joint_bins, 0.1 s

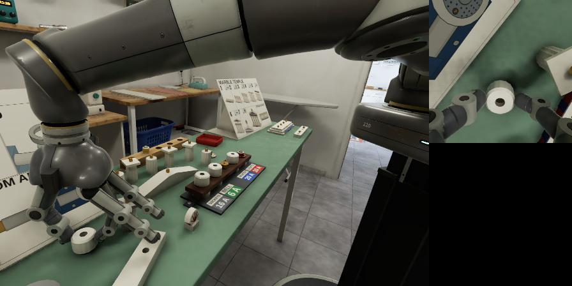R joints -28 83 -70 66 49 89 129, 754 -41 39, 0 0 -100, -98 18 0, 35, tips 0 -31 176, 30 127 155, 0 27 177, -30 126 155. Torso joints 841. Base. Camera 637 325 340, -29 -89 -34, -96 28 7

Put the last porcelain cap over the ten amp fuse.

128 128 128 128 128 128 128 33 128 128 128 128 128 128 128 128 128 128 128 128 128 128 128 128
